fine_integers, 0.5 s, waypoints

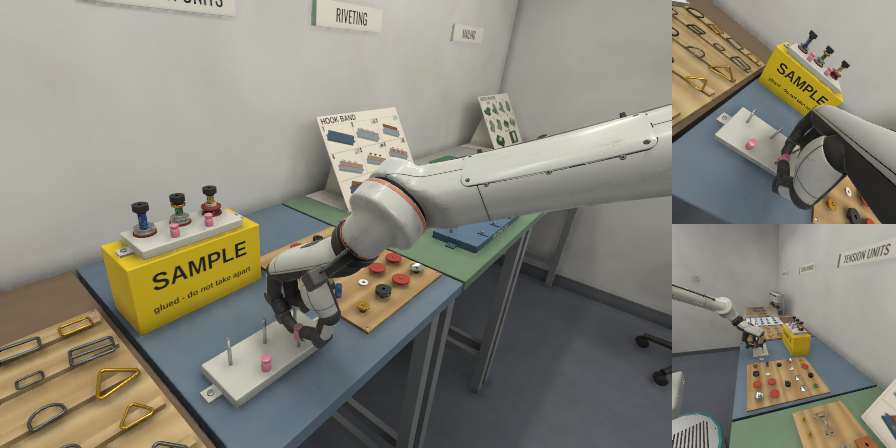R 601 -36 30, 0 0 -100, 96 -29 0, 0, tips 24 51 153, 26 80 156, 9 64 89, -15 61 80, -31 60 73. Camera 369 363 441, 37 -83 -42, -90 -43 5
60084,-3603,3041,-25209,-18711,36,11,2402,5086,15349,2594,8030,15568,897,6424,8915,-1473,6053,7956,-3123,5958,7255

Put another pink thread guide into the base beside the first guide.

60094,-3550,2296,-25669,-19050,-38,0,2902,6786,14549,2892,6530,14816,899,6427,8907,-1424,6030,7954,-3057,5950,7264
